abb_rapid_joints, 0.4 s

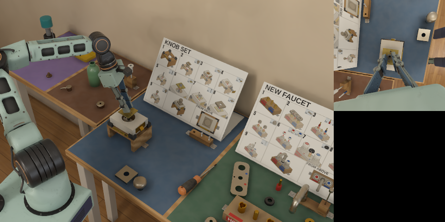R joints 115 -69 90 106 -122 -71 44, 505 4 970, 5 -30 -95, -99 -15 0, 18. Torso joints 356. Base. Camera -475 -615 1963, 68 31 -66, 42 -91 1
MoveAbsJ [115.3,-68.9,90.2,106.0,-122.5,-71.0,44.0], vmax, fine, tool0;
g_MoveTo 17.8;
Set_torso [356.1];
Set_base [0.0,0.0,0.0];

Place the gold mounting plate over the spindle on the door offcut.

MoveAbsJ [115.4,-69.5,91.0,106.4,-121.6,-70.1,43.8], vmax, fine, tool0;
g_MoveTo 0.0;
